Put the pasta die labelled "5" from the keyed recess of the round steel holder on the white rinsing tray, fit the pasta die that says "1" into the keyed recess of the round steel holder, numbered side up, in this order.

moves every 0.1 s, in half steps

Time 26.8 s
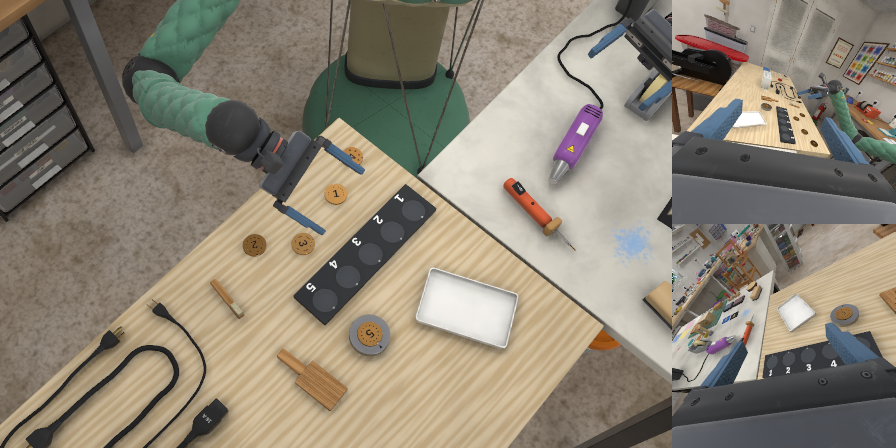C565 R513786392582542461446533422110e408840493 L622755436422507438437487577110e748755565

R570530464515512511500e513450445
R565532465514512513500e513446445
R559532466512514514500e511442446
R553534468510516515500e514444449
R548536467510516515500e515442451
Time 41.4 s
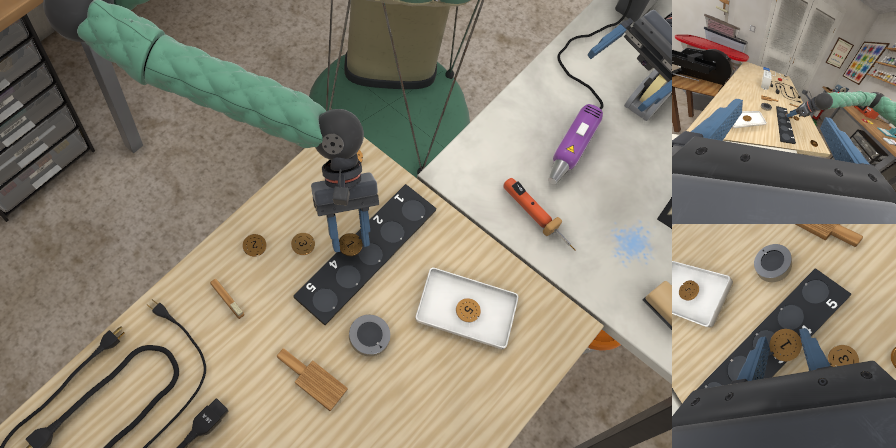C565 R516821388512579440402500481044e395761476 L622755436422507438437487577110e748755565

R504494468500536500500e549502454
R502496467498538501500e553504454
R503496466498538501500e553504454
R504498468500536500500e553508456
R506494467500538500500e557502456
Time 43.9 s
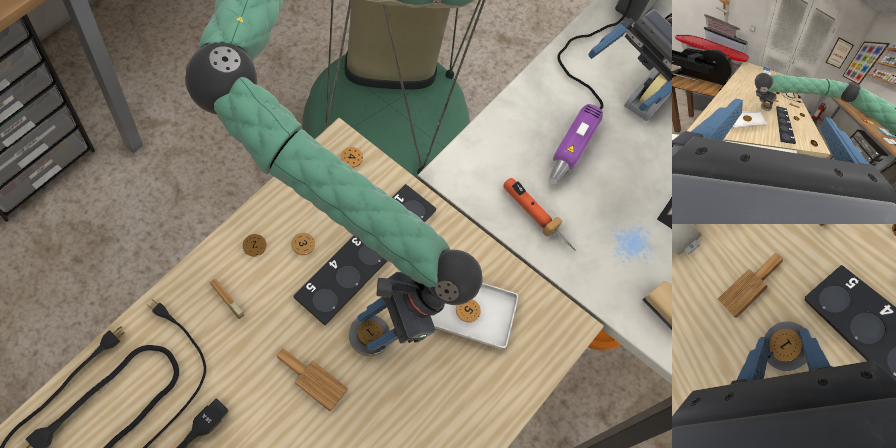C565 R522825349441579482470499595044e458760440 L622755436422507438437487577110e748755566

hold
hold
hold
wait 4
R498500501495502496500
R500502500491502494500
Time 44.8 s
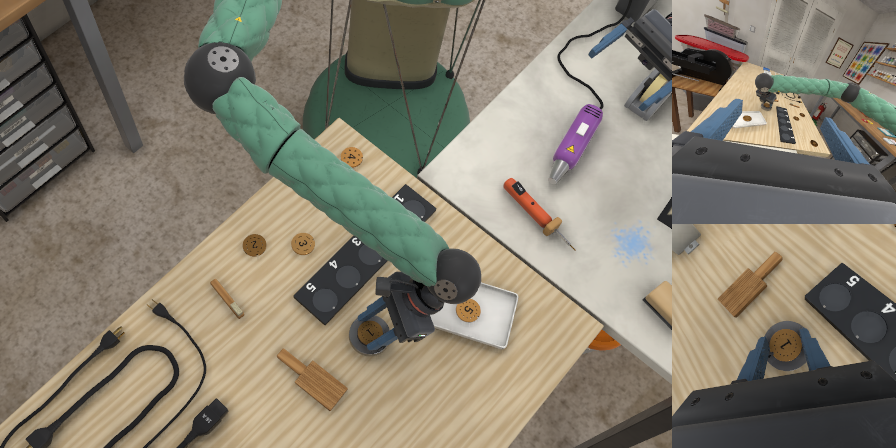C565 R522826349442579481470501595044e458760440 L622755436422507438437487577110e748754566

R498502501494500495500
R498502501497500495500
R498502501
R499500503
R498498504
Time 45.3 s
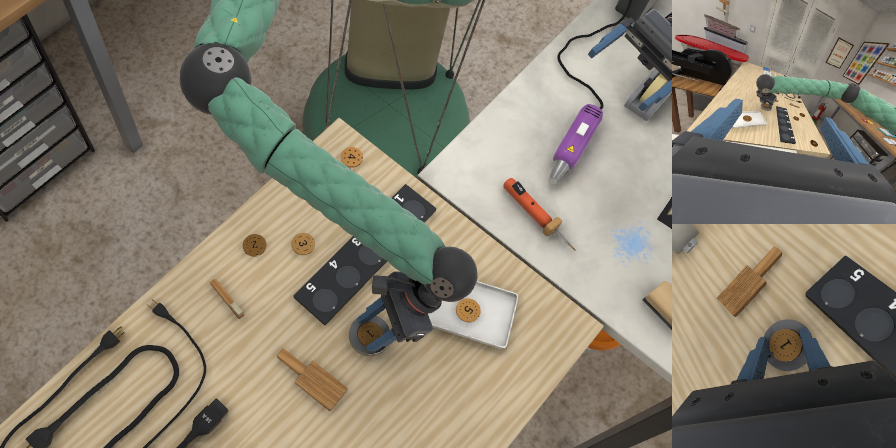C565 R522827349444580479471505595044e456761440 L622755436422507438437487577110e748754566

R496498505
R496500505501500502500
R496500505503500505500
R497500502506500505500
R498500501506500505500
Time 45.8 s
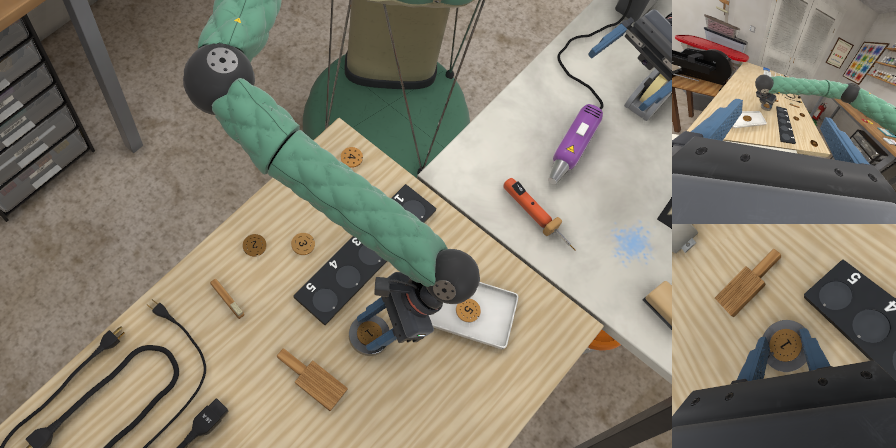C565 R522827349442579481470502596044e457761440 L622755436422507438437487577110e748754566

R498500501504500502500
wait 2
R497500502
hold
R497498502
R497498502500500500512
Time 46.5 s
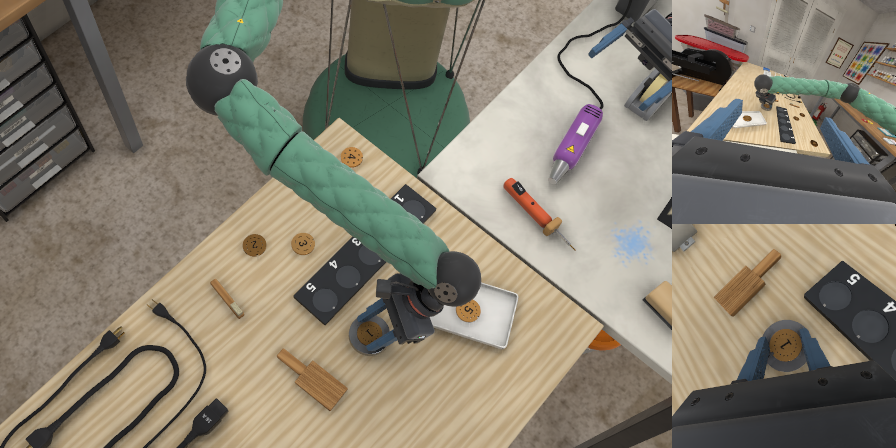C565 R522827349441579482470499596044e458761439 L622755436422507438437487577110e748754566

hold
hold
hold
R498494501499500498512
R499484503
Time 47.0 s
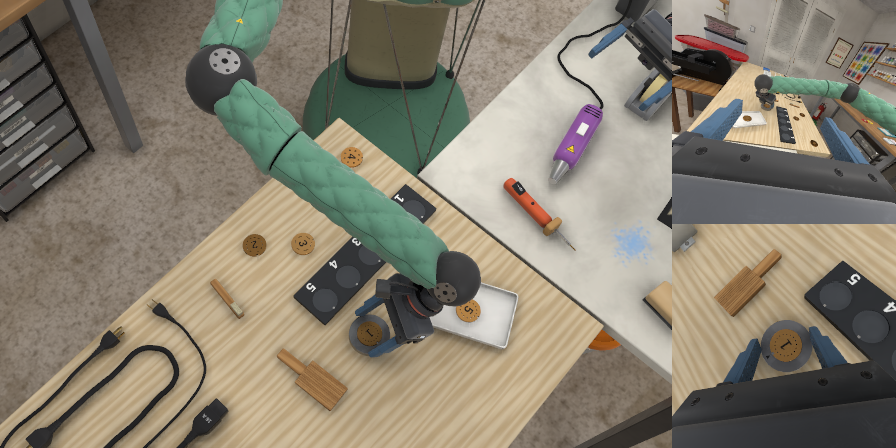C565 R522827349441579482470500596068e458761439 L622755436422507438437487577110e748754566

R501468504
R510446508e525468495
R521428510e535444495
R533416513e547424497
R537418515e553420500
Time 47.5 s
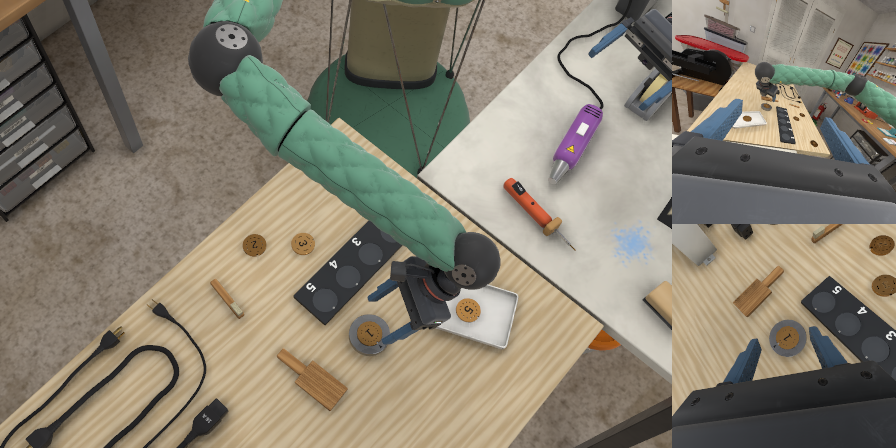C565 R528810351441579482470500595068e461747440 L622755436422507438437487577110e748754566

R536430514e552436501
R527446511e546454500
R517466507e536472499
R506478505500502500500
R501490504
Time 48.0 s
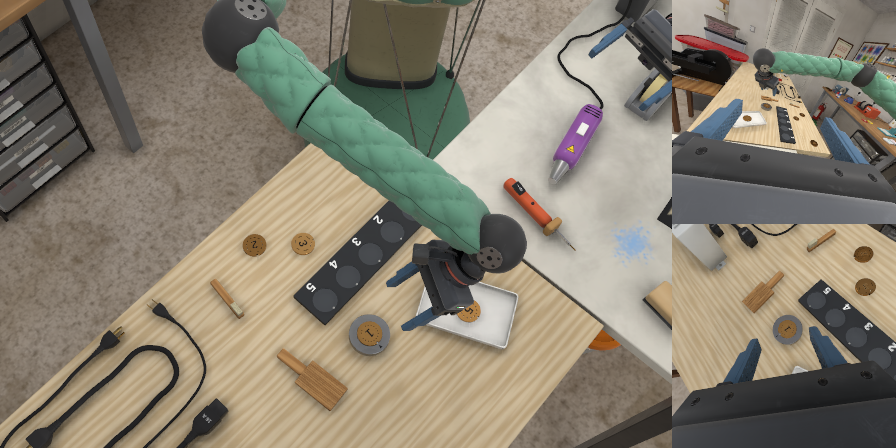C565 R534800353441579482471500596068e468733441 L622755436422507438437487577110e748754566

hold
hold
R499496503
hold
hold
hold
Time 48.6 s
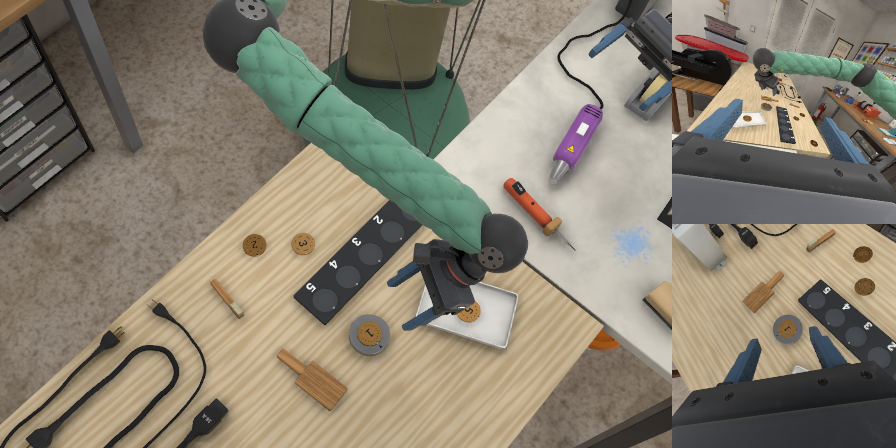C565 R534800353441579482471500596068e468733441 L622755436422507438437487577110e748754566

hold
hold
hold
hold
hold
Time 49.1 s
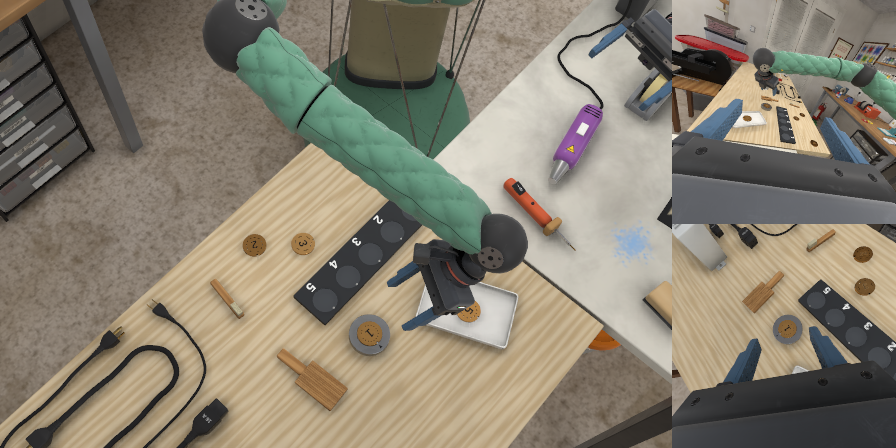C565 R534800353441579482471500596068e468733441 L622755436422507438437487577110e748754566

hold
hold
hold
hold
hold
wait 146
done
